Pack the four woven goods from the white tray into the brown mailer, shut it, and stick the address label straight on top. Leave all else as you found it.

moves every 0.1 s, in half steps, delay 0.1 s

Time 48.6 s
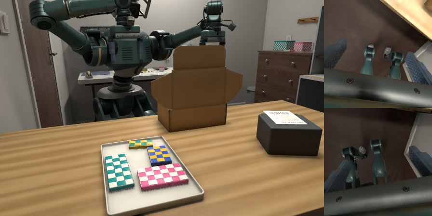C517 R465521487500600500421500439110e392477477 L556526509500600500421500439110e567485582

hold
B504500505
B515499516
B529498531
B543497546
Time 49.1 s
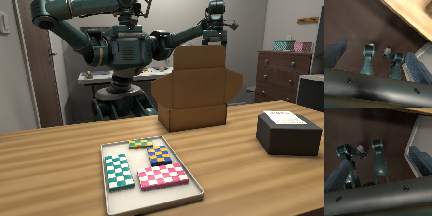C517 R472520483500600500424500435110e400477469 L563526509500600500424500436110e570485583

B553498557
B559498564
B560498565
B557498563
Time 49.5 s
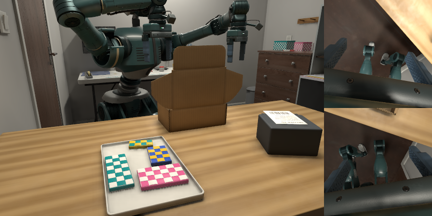C517 R507521470499600500437500423110e438477443 L591526512500600500437500423110e584485586

B550498555
B541498545
B528498531
B514499516
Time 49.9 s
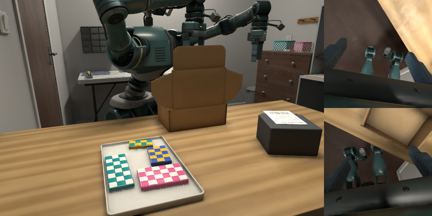C517 R534521464499600500448500415110e469477429 L611527517500600500448500415110e594485590

hold
hold
hold
hold
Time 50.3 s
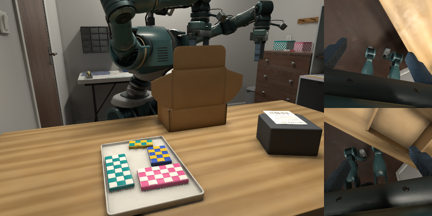C517 R535521464499600500449500414110e471477428 L612526518500600500449500414110e595485590

hold
hold
R482506491502504499500
R461512482503510497495
R437518470505516495500
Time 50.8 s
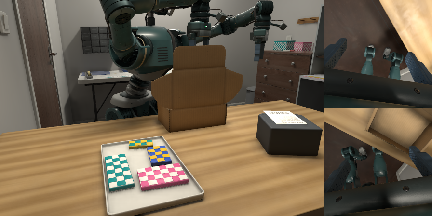C517 R532522463500600501447501415110e466480427 L612526518500600500449500414110e595485590

R422522464506520493494
R413524460508522494500
R409524459508522494496
R409526459508522494500
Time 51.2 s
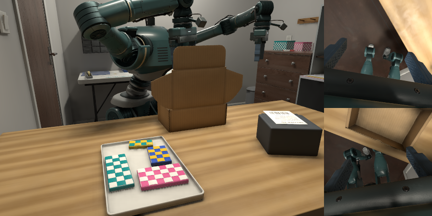C517 R515526455506600506435508424097e443494425 L612526518500600500449500414110e595485590

R409526459506522493496
R412526457506522493500
R412526455508522494496
R413528453508522494500
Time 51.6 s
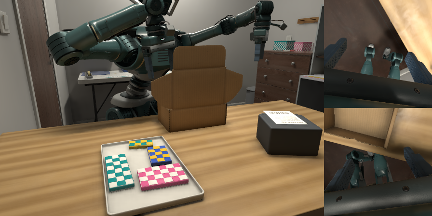C517 R496532447513599509424516437089e421514434 L612526518500600500449500414110e595485590

R416528450507524496496
R422530441507524496500e433546570
R431532429508524494496e437514569
R446532419506524493500e449484555
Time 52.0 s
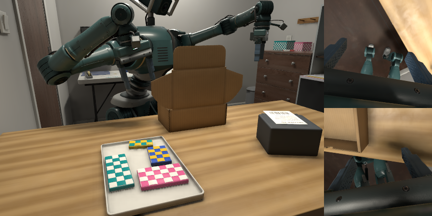C517 R478539436519597513415523452081e406524449 L612526518500600500449500414110e595485590

R461532410506522493496e465466534
R479530404505520495500e486456507
R492530399505520495497e506466485
R505528398503518495500
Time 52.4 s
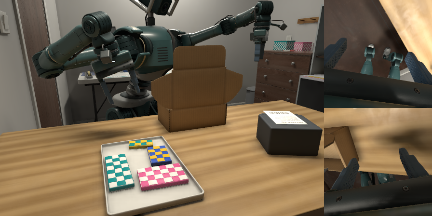C517 R471545417526596514410529468074e402517452 L612526518500600500449500414110e595485590

R513526398503516495496
R517526399503516495500
R517528399503516495497
R515528399503516495500
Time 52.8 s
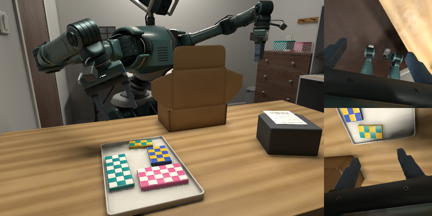C517 R472551395532594514408534481067e409514443 L612526518500600500449500414110e595485590

R517526399503516495497
R518526402503516497500
R517524405503516497500
R515518425501512496500
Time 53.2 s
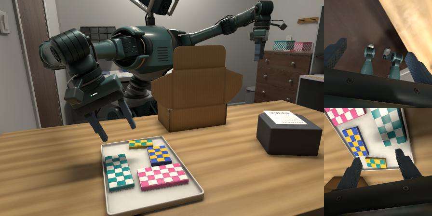C517 R474557375536592513408537493063e423510432 L612526518500600500449500414110e595485590

R511512449500508498500
R509506473
hold
R502500499
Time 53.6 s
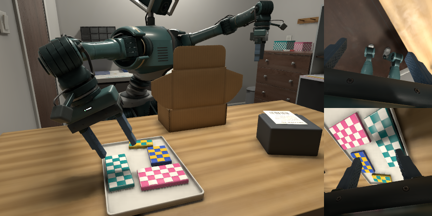C517 R476559365538591513408539498063e429509429 L612526518500600500449500414110e595485590

hold
R500502500
R502512500
R501524502
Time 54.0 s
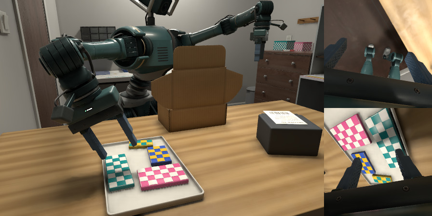C517 R476560365538592512408539498063e429509429 L612526518500600500449500414110e595485590

R501530502
R502528500
R502522500
R502516500
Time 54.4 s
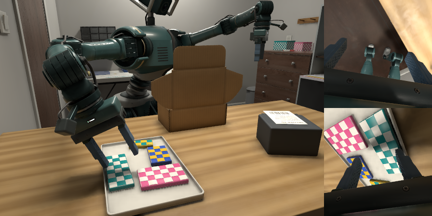C517 R477566366538592512408539498063e429510429 L612526518500600500449500414110e595485590

R505508503
R511504505
R516504504
R514502503
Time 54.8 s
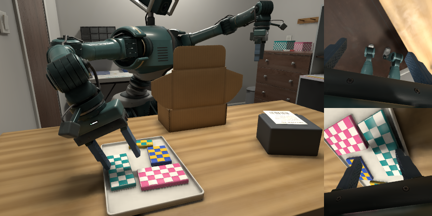C517 R478566366538592512408539498063e430510428 L612526518500600500449500414110e595485590

R508496502500498502500
R500490500496496507500
R496492499492490515500
R496496499488484522500
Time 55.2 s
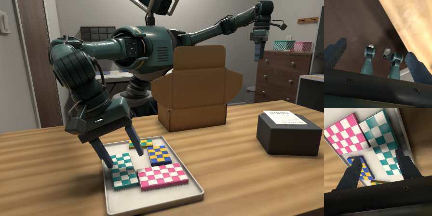C517 R478565366532594511406533493063e430510428 L612526518500600500449500414110e595485590

R498500500487480526500
R496502499487480528500
R496502499487482528500
R496502499487484526500
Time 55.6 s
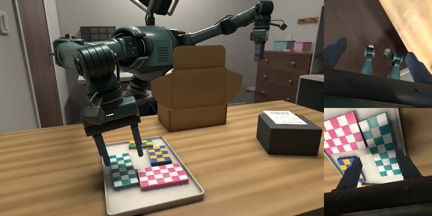C517 R478565366512599505403512477063e433509427 L612526518500600500449500414110e595485590

R498502501491486520500
R498502500492490515500
hold
hold
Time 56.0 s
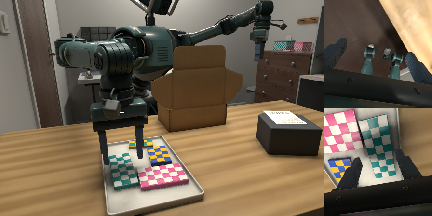C517 R477566366500600500405500470063e434509427 L612526518500600500449500414110e595485590

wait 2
R500500502
R500502502
R500502502
hold
